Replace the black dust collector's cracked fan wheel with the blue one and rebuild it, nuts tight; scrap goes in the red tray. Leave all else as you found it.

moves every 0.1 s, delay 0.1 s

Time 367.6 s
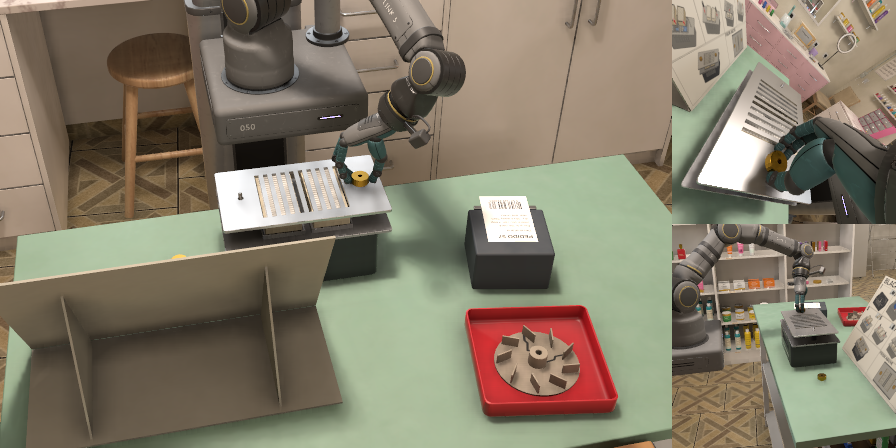C540 R512713532500600500402500522025t510520604i520558605m505557605e504642594

Rt501495500i499505500m500504500
Rt502496500i500504500
Ri500502500m501502500
Rt501499500
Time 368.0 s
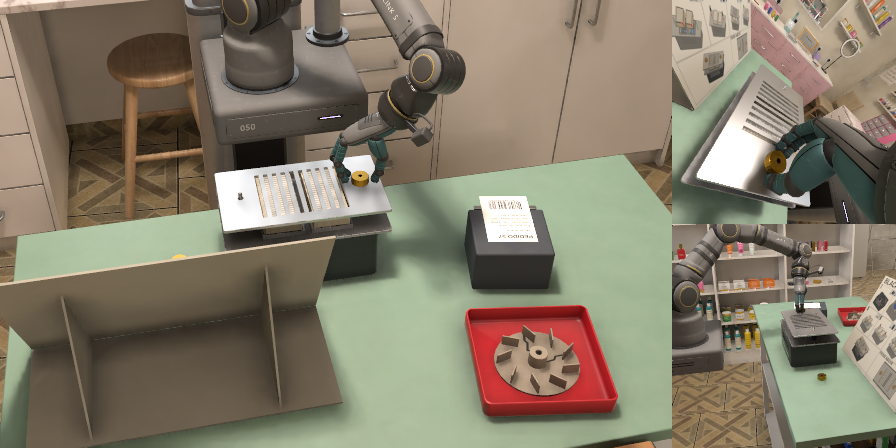C540 R512713532500600500402500519032t511517604i520562605m505561605e503641595

Rt501500500
R499500499
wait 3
Rt500502500i500497500m500497500
Rt500508500i500495500m500495500
Rt500509500i500495500m500495500
Rt500504500i500495500m500495500
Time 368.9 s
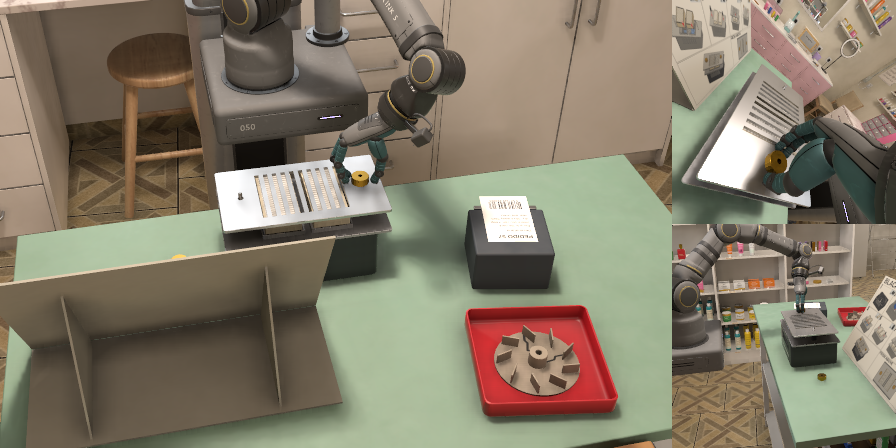C540 R512713532500600500402500519029t513518604i520560605m506559605e503641595

Rt500498500i500495500m500495500
Rt500506499i499497499m500497499
Rt502519494i499492497m499492496
Rt503531488i498488495m499488494
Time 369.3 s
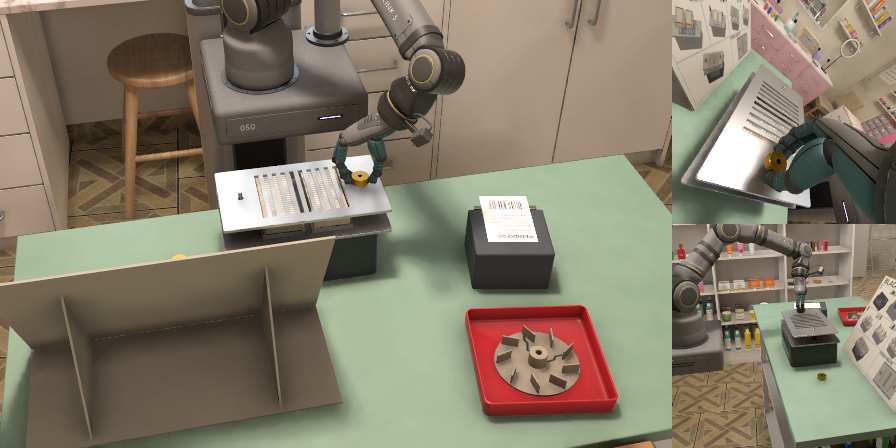C540 R512713532500600500402500519024t513520605i520556606m506556606e503641595

Rt504532486i498486495m499486493
Rt504531487i498485495
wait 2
R498499499500511500500
R498499499500519500500
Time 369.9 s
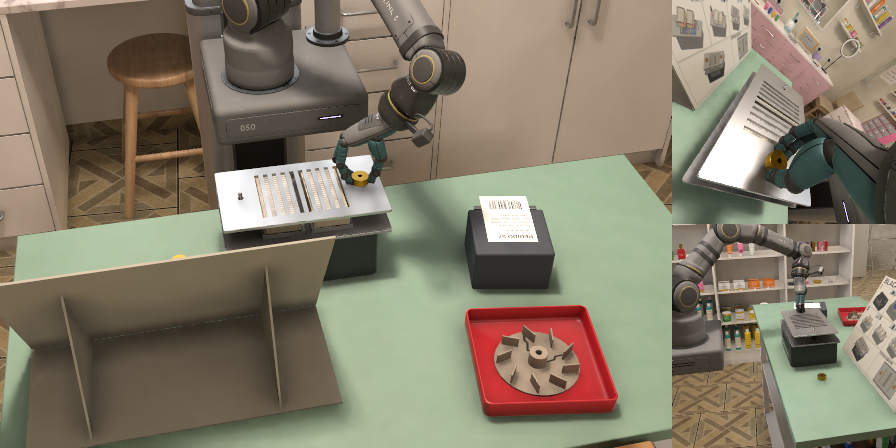C540 R512714532500600500402500519020t512523604i521556605m505555605e503641595

R498499499500519500500
hold
hold
hold
